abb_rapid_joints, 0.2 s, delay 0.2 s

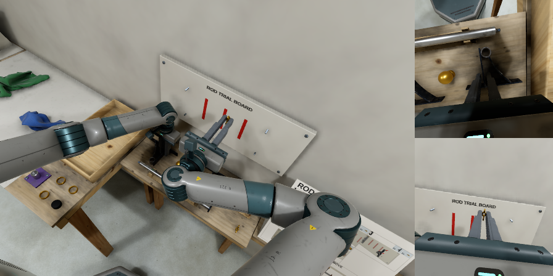R joints 83 36 -109 131 -16 -106 -76, 675 -178 416, 99 -14 0, -14 -99 0, 12. L joints 55 3 -57 48 45 -87 27, 713 65 21, -3 1 -100, 15 99 1, 17. Torso joints 910. Base. Camera 180 -244 951, 60 14 -79, 39 -91 14
T_ROB_R: MoveAbsJ [82.7,35.8,-109.0,130.9,-16.5,-106.3,-76.3], vmax, fine, tool0;
T_ROB_R: g_MoveTo 12.3;
T_ROB_L: MoveAbsJ [54.9,3.4,-57.0,47.5,45.4,-87.2,27.0], vmax, fine, tool0;
T_ROB_L: g_MoveTo 16.6;
Set_torso [910.0];
Set_base [0.0,0.0,0.0];

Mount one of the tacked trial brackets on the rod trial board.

T_ROB_R: MoveAbsJ [82.7,35.9,-108.9,130.9,-16.4,-106.3,-76.4], vmax, fine, tool0;
T_ROB_R: g_MoveTo 7.0;
T_ROB_L: MoveAbsJ [47.5,13.0,-60.3,72.4,35.7,-80.2,40.2], vmax, fine, tool0;
Set_torso [909.1];
